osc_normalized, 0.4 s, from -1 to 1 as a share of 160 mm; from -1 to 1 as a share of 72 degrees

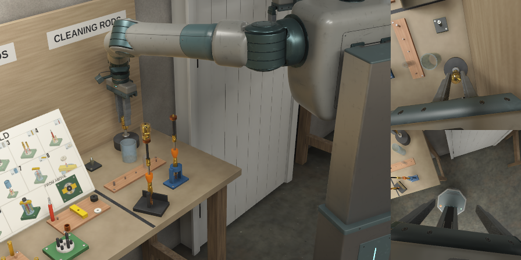R 361 -28 456, 0 0 -100, 0 -100 0, 128. L 711 458 111, 0 0 -100, 94 35 0, 30. Base. Camera -1003 885 1032, 81 -34 -48, -40 -92 -2

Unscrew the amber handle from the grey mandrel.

[0.000, 0.000, 0.000, 0.000, 0.000, 0.000, -1.00, -0.002, 0.000, 0.001, 0.000, 0.000, 0.413, 0.37, 0.000, 0.000, 0.000]
